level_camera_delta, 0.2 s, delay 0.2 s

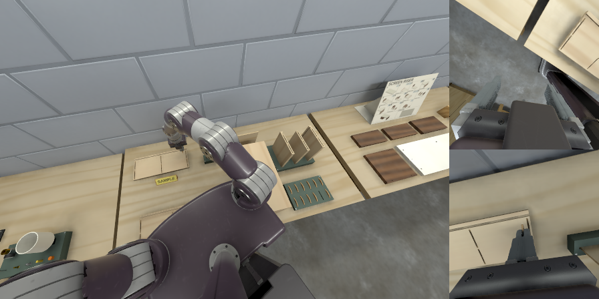R -269 817 476, -1 100 7, 97 0 24, 3. L -472 653 -194, 0 100 0, 82 0 57, 94. Base. Head -34 60. Camera 1678, 0 87 50, 100 0 0

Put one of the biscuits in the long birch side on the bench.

R498519501502499501497 L501500500
